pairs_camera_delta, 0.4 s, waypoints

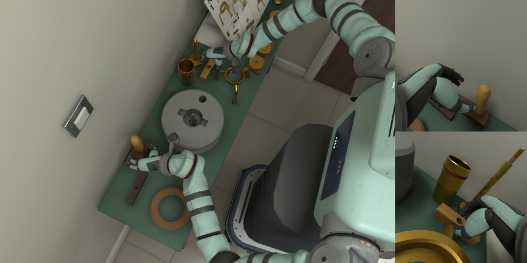R 42 -234 1471, -18 48 86, -90 -44 6, 18, tips 13 25 104, 17 56 105, 3 56 105. L -173 64 1239, -35 -38 86, 87 -46 15, 51, tips 12 -7 105, 18 -71 106, 4 -71 106. Camera 2119, 0 -30 -95

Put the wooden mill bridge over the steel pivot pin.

R: position x=+1 y=-7 z=-45 rotation rx=-0.1 ry=-2.6 rz=-8.3 grip=-15 thumb thumb_x=+2 thumb_y=+16 thumb_z=-5 index index_x=-1 index_y=-10 index_z=-3 middle middle_x=+0 middle_y=-5 middle_z=-2 | L: position x=+0 y=+0 z=+0 grip=+1 thumb thumb_x=+0 thumb_y=+0 thumb_z=+0 index index_x=+0 index_y=-1 index_z=+0 middle middle_x=+0 middle_y=+0 middle_z=+0
